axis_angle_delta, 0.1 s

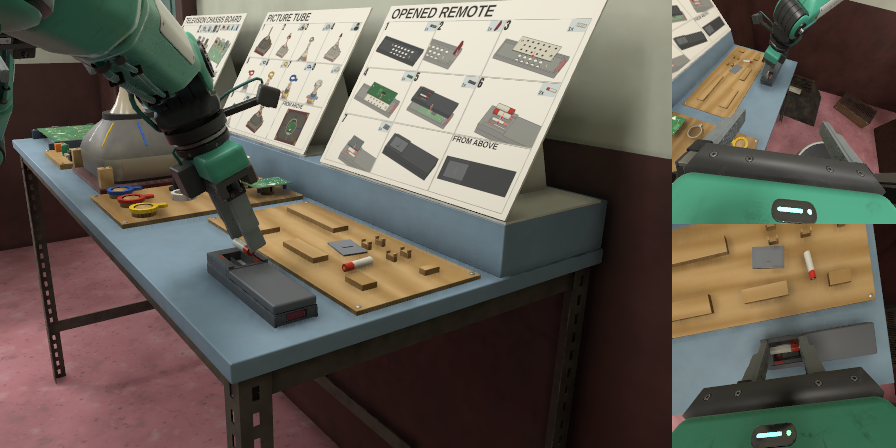R 601 -197 56, 36 3 -93, 13 -99 2, 44. L 412 82 243, 29 -76 -58, -94 -33 -4, 110. Camera 397 -886 292, 41 86 -30, 90 -43 0

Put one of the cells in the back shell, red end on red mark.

right position: 0.0 0.1 -0.3; rotation: -1.00 -0.05 0.01 2.9; gripper: 4.0
left position: 0.0 0.0 0.0; rotation: -0.16 -0.98 -0.11 0.1
